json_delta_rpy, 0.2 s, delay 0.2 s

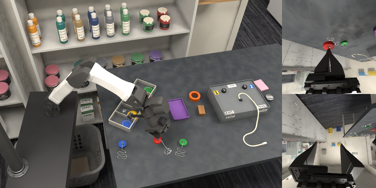R 272 -354 188, 85 5 -52, 2 99 14, 75. L 553 117 95, 48 -28 -83, 51 86 0, 0. Camera 415 -623 1254, 5 65 -76, 100 -4 3

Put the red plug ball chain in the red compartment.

{"left": {"position": {"x": -1.8, "y": -0.1, "z": 44.7}, "rotation": {"roll": -1.8, "pitch": -3.1, "yaw": 1.1}}}
